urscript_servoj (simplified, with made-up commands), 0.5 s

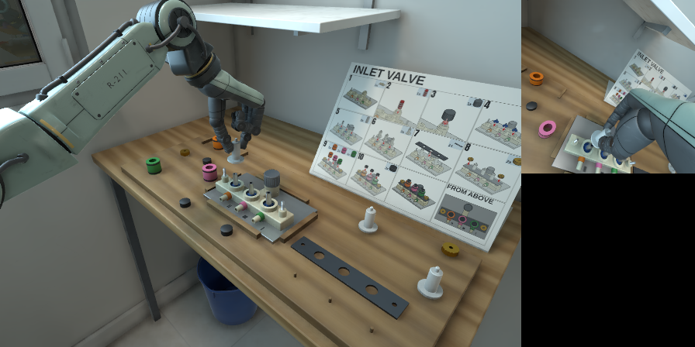R joints 43 4 112 -11 -83 18, 433 -360 157, -2 4 -100, 46 -89 -4, 4, tips 20 41 149, 21 73 150, 8 54 78, -13 51 69. Torso joints 784. Base. Camera -176 -351 448, 85 -8 -52, -11 -99 -2
servoj([0.7552, 0.0745, 1.9503, -0.1936, -1.4498, 0.3090])
rq_move(247)
set_thumb([0.020, 0.041, 0.149])
set_index([0.021, 0.073, 0.150])
set_middle([0.008, 0.054, 0.078])
set_ring([-0.013, 0.051, 0.069])
set_torso([0.784])
set_base([0.000, 0.000, 0.0000])

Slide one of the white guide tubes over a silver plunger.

servoj([0.7595, 0.0717, 1.9564, -0.1897, -1.4637, 0.3030])
rq_move(255)
set_thumb([0.020, 0.047, 0.147])
set_index([0.022, 0.067, 0.148])
set_base([0.000, 0.000, -0.0002])
